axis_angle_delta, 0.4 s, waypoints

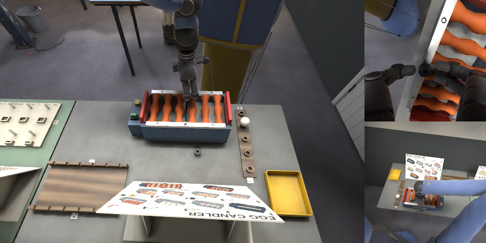R 476 -75 950, 0 0 -100, 83 55 0, 40, tips 0 -32 159, 15 31 160, -15 31 160. Base. Camera 1013 112 1570, -52 -20 -83, -34 94 -2

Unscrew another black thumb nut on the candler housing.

position: 0.0 0.0 0.0; gripper: 2.5; thumb: 0.0 0.6 0.0; index: 0.0 -0.9 0.0; middle: 0.0 -0.9 0.0
base: 0.0 0.0 0.0
